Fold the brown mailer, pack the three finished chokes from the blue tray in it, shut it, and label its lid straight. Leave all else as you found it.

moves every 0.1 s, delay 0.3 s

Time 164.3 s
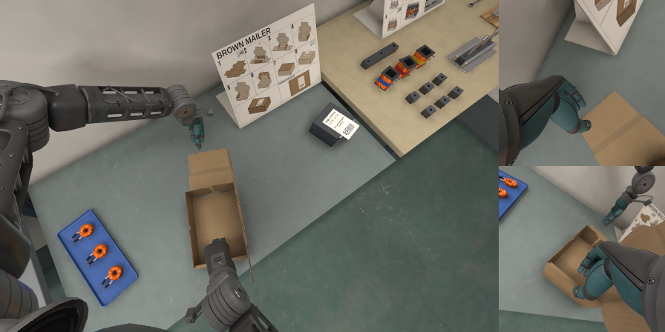C568 R477690249504600492465509593030t515524624i521569625m504570626r488570622e551643168 L454699355504582443505443418030t515476625i521430626m504431625r488430622e401589308 E526569

L497511512
R500504500
R499500500
hold
hold
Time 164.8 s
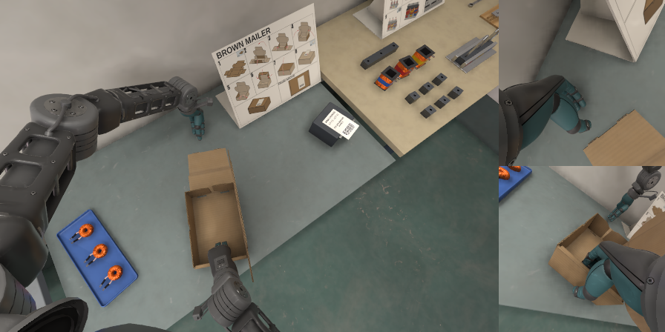C568 R477700248503600492465508593030t515524624i521569625m504570626r488570622e551643168 L452706363504582443505442418030t515476625i521430626m504431625r488430622e414598308 E526569

hold
L500500501
hold
hold
L500501500
hold
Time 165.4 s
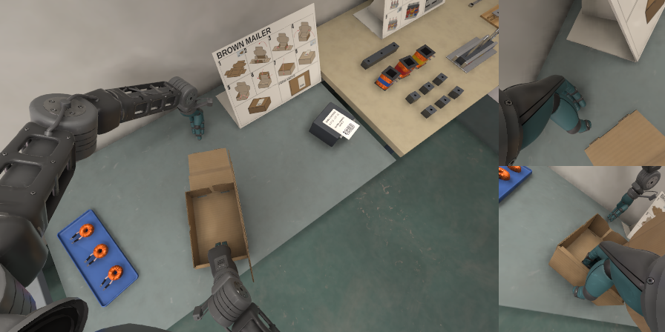C568 R477700248503600492465508593030t515524624i521569625m504570626r488570622e551643168 L452706363504582443506443418030t515476625i521430626m504431625r488430622e414598308 E526569

Rt500504500i500495500m500494500r500495500
hold
Ri500494500m500494500r500495500
Rt500504500i500494500m500494500r500495500
Ri500494500m500494500r500495500
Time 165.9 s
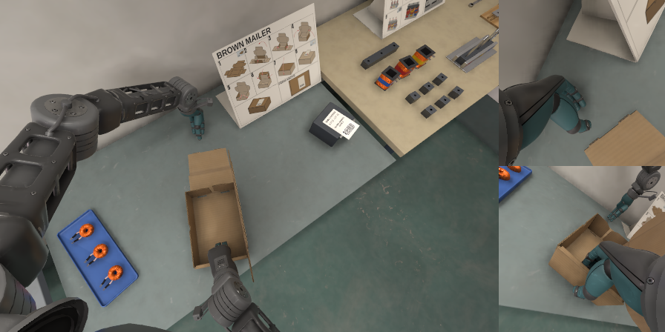C568 R477700248503600492465508593022t515527624i521565626m504564626r488566622e551643168 L452706363504582443506443418030t515476625i521430626m504431625r488430622e414598308 E526569

Rt500504500i500499499m500494499r500495500
Rt500504500m500494499r500495500
Rt500504500i500502500m500495500r500495500
Rt500504500m500501500r500495500
Rt500504500i500502500m500502500r500495500
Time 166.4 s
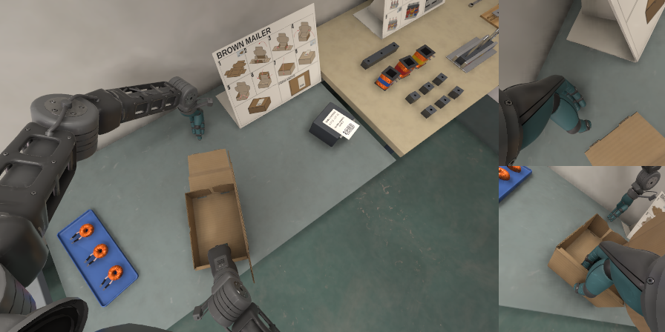C568 R477700248503600492465508593012t515532624i521561625m504557625r488559622e551643168 L452706363504582443506443418030t515476625i521430626m504431625r488430622e414598308 E526569

Rt500506498i500497499m500497499r500497500
Rt502517494i500490497m500492498
Rt503527487i499484494m501489495r500497498
Rt503528487i499486495m501489495r500496498
Rt503528487i499487495m501488495r501495498
